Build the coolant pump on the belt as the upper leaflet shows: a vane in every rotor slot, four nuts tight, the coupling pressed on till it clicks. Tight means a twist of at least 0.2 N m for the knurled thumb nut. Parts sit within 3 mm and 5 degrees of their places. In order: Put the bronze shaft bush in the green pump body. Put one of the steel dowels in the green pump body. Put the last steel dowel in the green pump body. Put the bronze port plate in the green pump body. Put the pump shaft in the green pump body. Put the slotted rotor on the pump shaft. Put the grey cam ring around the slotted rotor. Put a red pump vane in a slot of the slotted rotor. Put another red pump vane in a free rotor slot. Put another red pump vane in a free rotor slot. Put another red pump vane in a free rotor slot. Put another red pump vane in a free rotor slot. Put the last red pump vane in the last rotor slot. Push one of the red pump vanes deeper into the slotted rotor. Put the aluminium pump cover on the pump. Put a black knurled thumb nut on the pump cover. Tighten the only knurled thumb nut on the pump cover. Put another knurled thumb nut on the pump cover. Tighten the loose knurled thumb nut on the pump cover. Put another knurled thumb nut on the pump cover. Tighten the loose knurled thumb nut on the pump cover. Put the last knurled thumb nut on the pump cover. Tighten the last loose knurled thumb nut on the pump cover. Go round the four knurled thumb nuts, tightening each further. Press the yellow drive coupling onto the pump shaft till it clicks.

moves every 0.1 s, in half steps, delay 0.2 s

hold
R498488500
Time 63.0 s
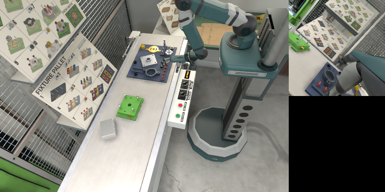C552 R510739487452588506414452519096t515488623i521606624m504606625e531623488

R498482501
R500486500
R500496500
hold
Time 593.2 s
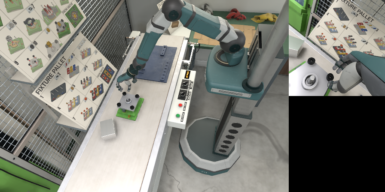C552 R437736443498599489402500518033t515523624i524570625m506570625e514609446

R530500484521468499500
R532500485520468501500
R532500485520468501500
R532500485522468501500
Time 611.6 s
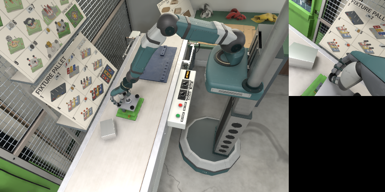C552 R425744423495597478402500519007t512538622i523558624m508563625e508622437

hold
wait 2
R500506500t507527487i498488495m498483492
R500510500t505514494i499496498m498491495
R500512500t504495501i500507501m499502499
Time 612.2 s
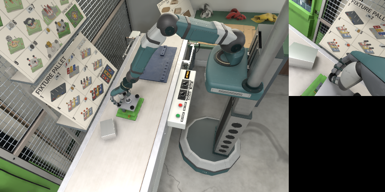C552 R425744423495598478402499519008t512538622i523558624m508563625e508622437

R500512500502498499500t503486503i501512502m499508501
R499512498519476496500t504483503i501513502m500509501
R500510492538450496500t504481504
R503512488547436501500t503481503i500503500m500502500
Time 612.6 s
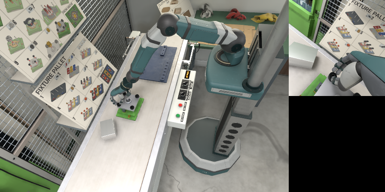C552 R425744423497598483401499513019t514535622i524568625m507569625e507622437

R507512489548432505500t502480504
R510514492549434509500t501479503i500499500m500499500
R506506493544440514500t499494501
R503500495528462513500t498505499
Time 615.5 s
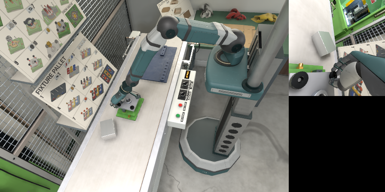C552 R425746422486596525413500451017t515530624i525562625m506563625e508623433

R497498505481526492500
R497500505481528494500t504529488i496485494m499485493
R499498506481528494500t505533486i496484494m499483492
R499498506481530495500t507536483i496482493m499481491
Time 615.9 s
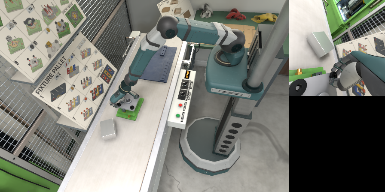C552 R425746422493598517407500464017t515530624i525561625m506563625e507623434

R498500508479530495500t508538481i496481492
R499500506478530497500
R501500506480530497500m498481491
R500500508480530499500
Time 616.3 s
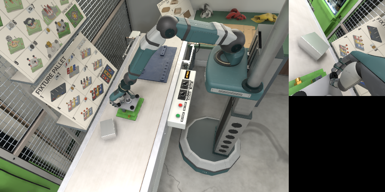C552 R425746422500600502401500487016t512531624i524561625m507563625e507623435

R500500508480530499500t512537482
R500500508479528501500
R500500508479528503500
R502500509483522502500t516537482i497481492m500480490
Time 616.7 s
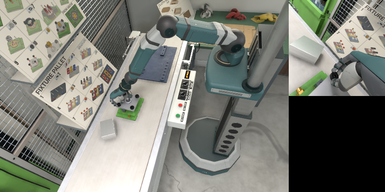C552 R425746422499599489400500505015t508532623i524561625m505563625e507623436

R500500508492512500500
R501500506
Rt518536482i495480491
hold
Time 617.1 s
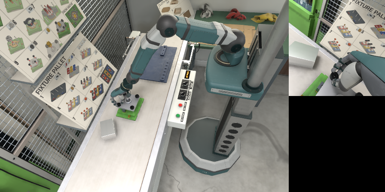C552 R425746423496598478402500519014t508533623i525560625m504562624e507623437

Rt510519494i497489496m501490496
Rt499500500i501500500m500499500
Rt500498500i500502500m500502500
Rt500496500i500504500m499504500
Rt503492500i499510500m500509500
Rt506491500i499510499m501509500
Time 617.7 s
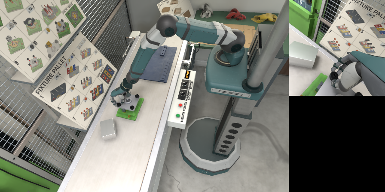C552 R425746423496598478402500519018t507530623i526563626m504564625e507623437

Rt506494501i498506499m502503500
Rt504498501i499501500
Rt502501501
hold
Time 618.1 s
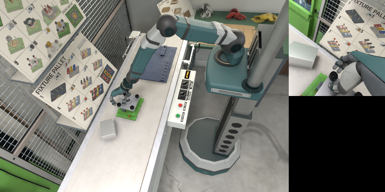C552 R425746423496597478402500520035t514522624i524572625m506571625e507623437

R500492500t501501500i499499500
R500476500
R504460499502496500500
R512452494508490500500
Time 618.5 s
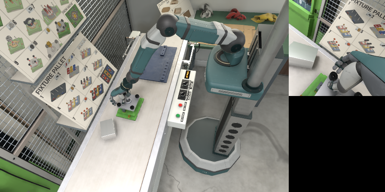C552 R425744423496597478402500520032t515523624i524571625m506570625e508622437

R521458490513480499500
R526474487519474498500
R530490486521468497500
R530498484523468499500
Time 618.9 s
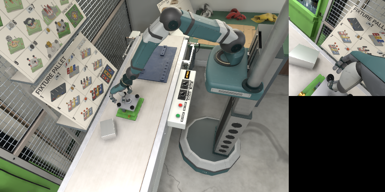C552 R429736422498599486400499507032t515523624i523571625m506570625e512614436

R530498484520468501500
R532500485520468501500
R532500485522466503500
R532500485521466505500
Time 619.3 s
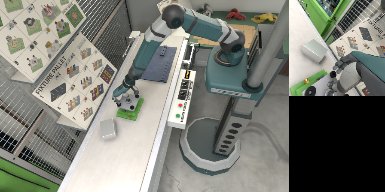C552 R435735420499600502401500484032t515523624i523571625m506570625e514611434

R534502485521468505500
R534504485519468506500
R535510483521468509500
R534520485520468511500
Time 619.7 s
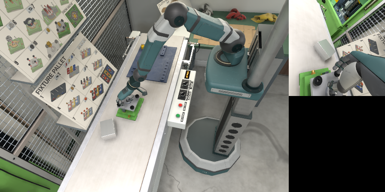C552 R442736417493598516408500461032t515523624i523571625m506570625e516608432

R529536488515476508500
R516552493507488504500
R505548497502496500500
R500526500
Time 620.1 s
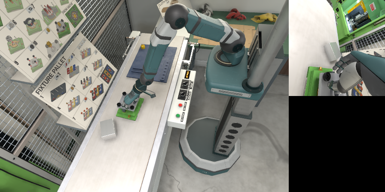C552 R447742415484596524416500446032t515523624i523571625m506570625e515611429

hold
hold
hold
Rt500504500i500495500m501496500
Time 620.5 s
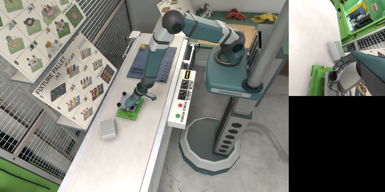C552 R447746415484596524416500445032t515523624i523571625m506570625e513614429

hold
R500500500i500495500
Rt500503500i500495500m500496500
Rt500503500i500495500m500496500
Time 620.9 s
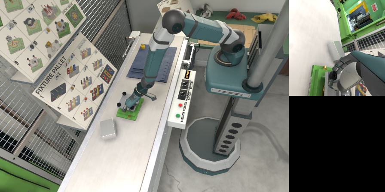C552 R447746415484596524416500445025t515526624i523566625m507567625e513614429

Rt500503501i501500500m500496501
Rt500499500i500499499m500501500
Rt501514496i499492498m499494498
Rt503526490i498485495m499488494
Rt503524492i498487496m499489495
Rt503526490i497486495m499488495
hold
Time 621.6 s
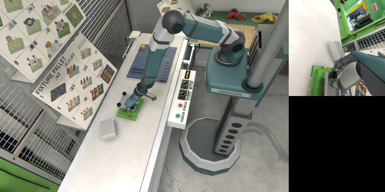C552 R447746415484596524416500445017t514530624i524562625m506563624e513614429

Rt504527489i497485495m500487495
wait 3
R500500502497506497500
R497498503489516493500
R497498503484524490500
R497498505481526492500t505531487i497483494m499485493
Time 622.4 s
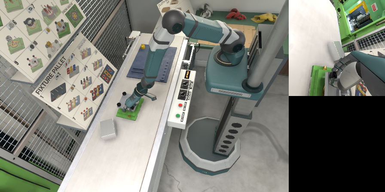C552 R447746415485596524416500446017t514530624i524562625m506563625e513614429

R499498506481528492500t507535484i497482493m499483492
R499498506481528492500t509538482i497481492m499482491
R498498508481530494500m498481491
R498498508481530495500
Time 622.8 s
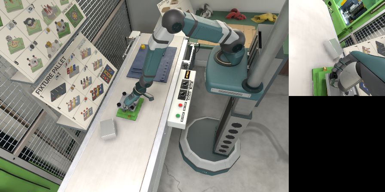C552 R447746415495599512407500465016t511530624i524560625m507563625e513614430

R498500508479530495500t512538482
R499500506479530495500
R501500506478530497500
R501500506480530499500
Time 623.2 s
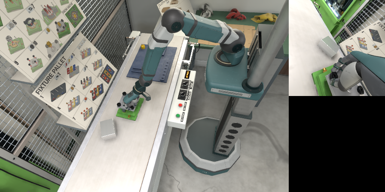C552 R447746415500600498401500485015t512531624i525560625m504562624e513614431

R501500506480528499500
R501500506480528499500i495481492
R501500504484522500500
R501502502492512500500
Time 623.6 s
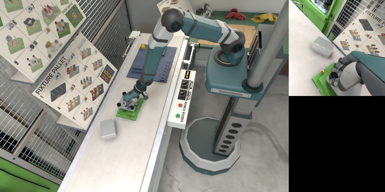C552 R447745416499599483400499506015t512531624i526560625m503562624e512614433

hold
R500502502t512538481i495481491
hold
Rt506521493i497490496m501491496
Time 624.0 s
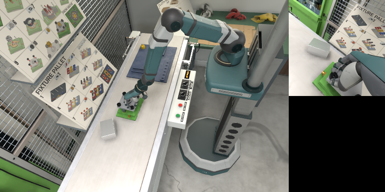C552 R447745416496597478401499513014t512531624i526558624m503562625e512614433

Rt499500500i500501501m499500500
Rt500498500i500503501m500502500
Rt500496500i500505500m500505500
Rt502492500i500510500m501510500
Rt503493500i499510500m502509500
R500500500500500500500t503496500i498507500m502504500
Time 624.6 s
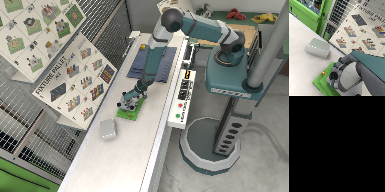C552 R447746416497597478401500513022t511527624i526563625m503565625e512614433

Rt502500500i498502500m502500500
hold
hold
R500498498510486500500i500499500
R499498496529462499500
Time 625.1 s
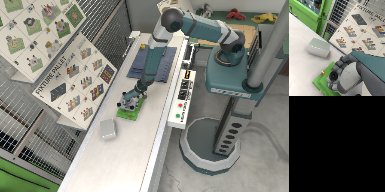C552 R447746416497597478401500513033t514523624i524571625m506571625e512614433

R500498492543442502500
R500500490548432507500
R504500491547432511500
R506500493545436517500
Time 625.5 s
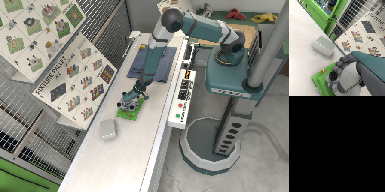C552 R447746416500600495401499490033t515523624i524570625m506571625e513614432

R505500495535450516500
R503502497519474508500
hold
R500500500500500500500
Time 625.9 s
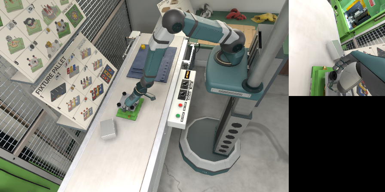C552 R447746416484596524416500446033t515523624i524570625m506571625e513614429

hold
Rt501504500i500496500m501496500
hold
Ri500496500
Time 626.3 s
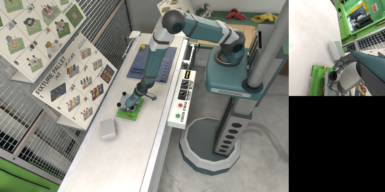C552 R447746415484596525417500445031t515523624i524570625m506570625e513614429

Rt500503500i500496500m500496500
Ri500496500
Rt500503500i500495500m500496500
Rt500503500i500501500m500501500
Rt500506499i499497499m500498499
Rt502521493i498489496m499491496
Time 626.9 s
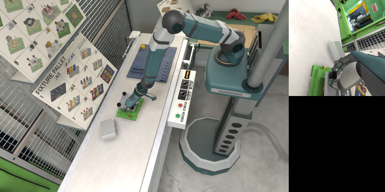C552 R447746415484596525416500445021t515529624i524565625m507565625e513614429

R500500500t504533485i497481493m499483492
Rt505536483i497480492m499482492
Rt505533485i497482493m499484493
Rt505536483i496481493m499483493
hold
Rt505534485i496483494m500485494
Rt506535484i497482493m499484493
R498502501497506497500t507536482i497481492m499483492
R497500503489516493500i496481492
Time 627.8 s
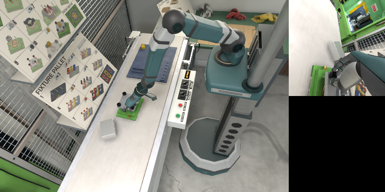C552 R447745415484596524417500445016t514531624i524562625m506562624e513614429

R497500503484524490500
R495502503482528490500
R497502505481528492500
R498506508479530491500t508527486i497484493m500485492
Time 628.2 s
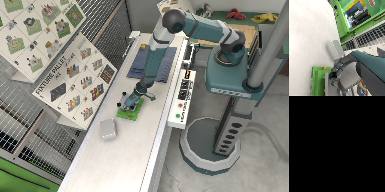C552 R447745415489597520412500453015t512532623i524561625m505562624e513613429

R498508508479532493500
R500508508479532493500
R502508509479530495500
R502508511479530495500
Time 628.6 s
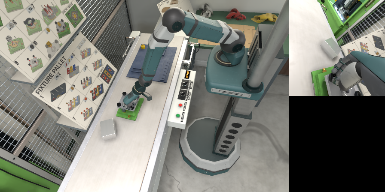C552 R447745415497600507404499472006t508538621i523557623m506561624e513613431

R502508511479530495500
R502510511478530497500
R502510509478530499500
R503510507478530499500
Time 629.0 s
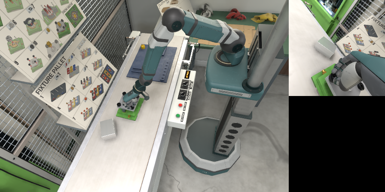C552 R447744415500600491400499495006t507538621i523557623m507562624e513613432

R503510507484522500500
R501510504492512500500
hold
hold
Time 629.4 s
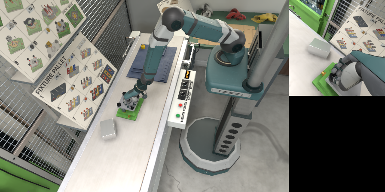C552 R447744416497598479401499512006t508539620i523558624m507563624e513613433

R498502501500500500500
hold
hold
hold
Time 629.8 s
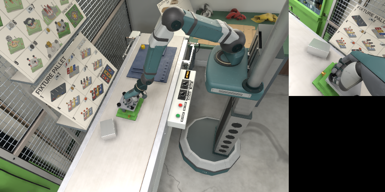C552 R447744416497598479401500512006t508539621i523558624m507563624e513613433

R500500502500500500500
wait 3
Rt511527488m499483492
R500504502t510523490i498489495m499486493
R501508502498502500500t508508498i499499499m499495497
R501512502498504501500t507489503i500509501m499505500
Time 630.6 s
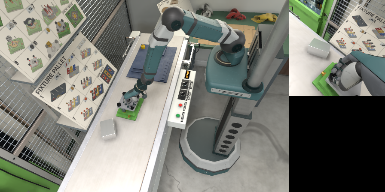C552 R447744416497598479401500512007t508539621i523558624m507563624e513613433

Rt507484504i501512502m499508501
Rt508481504i501513502m500509502
R501512496t507480504i501507501m500505501
R503512495500500498500t508479504i500502500m500501500
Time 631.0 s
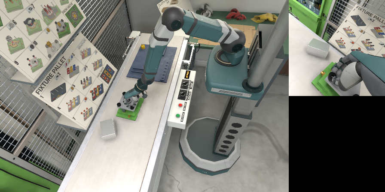C552 R447744417496597478401499513017t511536621i524567625m506568625e513613433

R506512493t509478504i500499500
Rt510477504
Rt512475503
Rt513474503
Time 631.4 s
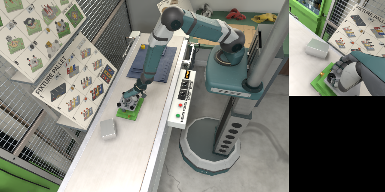C552 R446744417497597478401499513023t511533622i524571626m506571625e513613433

Rt512475502
R500496502t497504500
R501484504t493513500
R501470502t493515500
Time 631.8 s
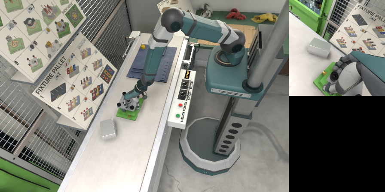C552 R447746415497598478401500513049t523507625i524571626m506571625e512614433

R500456500t496509499
R500448500
R500444500
R500458500
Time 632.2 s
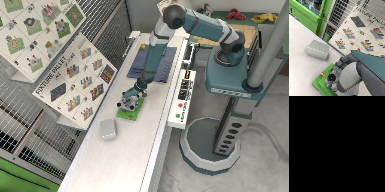C552 R447739416497597478401500513033t515522625i524570626m506571625e516608434

hold
hold
hold
R501500504t500498500i500501500m500501500
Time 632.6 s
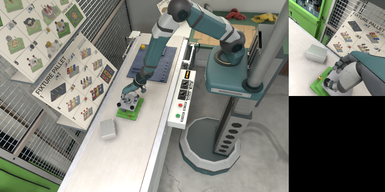C552 R447732416497597478401500513032t515523624i524570626m506571625e519604434

R503502523500504500500t500493500i500507500m500507500
R505504548502508500500
R506510579502512499500
R509512601504516499500
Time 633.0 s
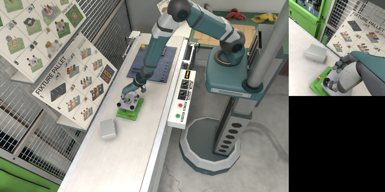C552 R447732419497598478401500515040t515520624i524574626m506574625e519604436

R511512611504518499500
R511508613504518499500
R510506615504518499500
R510506617504518499500
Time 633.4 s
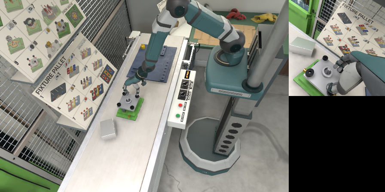C552 R449734439495598481403500526046t515517624i524577626m506578625e518604446

R512504616504518499500
R512500616504518499500
R510500615505518497500
R510500617505518497500
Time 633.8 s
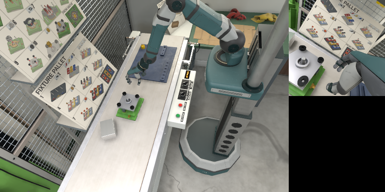C552 R451735459494599484407500537046t515516624i524577626m506578625e519604455

R512502618505518497500
R512500618504516499500
R514500616505516497500
R514500616505516497500
